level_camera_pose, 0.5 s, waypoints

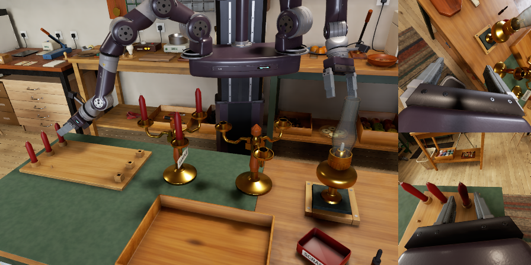R -581 546 1049, -84 53 4, 6 1 100, 43. L 460 398 921, 2 83 -55, -90 -24 -38, 94. Base. Camera 633, -3 49 87, 100 5 0
R355637512416553504506501600043 L615599480502583445410476462094 B500500500

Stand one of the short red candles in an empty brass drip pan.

R345643513415553504506501600043
